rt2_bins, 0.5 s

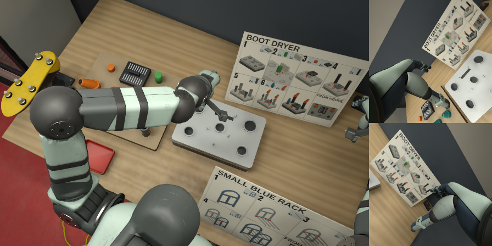R 563 -319 374, 0 0 -100, 98 22 0, 81, tips 13 -10 103, 18 89 104, 3 90 105, -11 90 102. L 482 63 335, 0 0 -100, -100 0 0, 81, tips 13 10 103, 20 -88 105, 5 -89 105, -8 -34 56. Base. Camera 106 -39 1124, 32 15 -94, 44 -90 1

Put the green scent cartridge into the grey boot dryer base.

0 128 128 128 128 128 128 0 128 128 128 128 128 128 128 128 128 128 128 128 154 180 86 127 128 121 7 128 127 128 128 128 128 128 130 128 128 128 129 128 128 128
